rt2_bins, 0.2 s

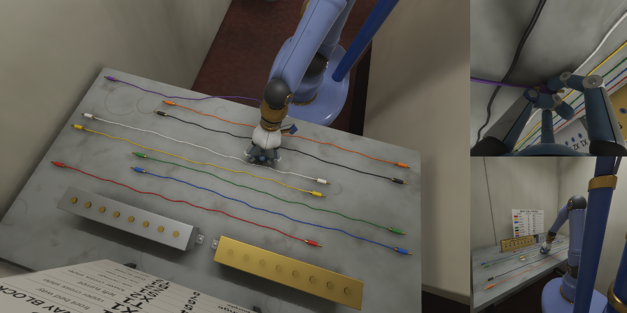R 445 -74 -1, 38 5 -92, 92 10 38, 19, tips 0 28 101, 12 0 129, -12 3 129. Base. Camera 706 -96 676, -34 -9 -94, -30 95 2

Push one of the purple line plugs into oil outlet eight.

0 128 128 129 128 128 128 248 128 128 128 128 128 128 128 128 128 128 128 128
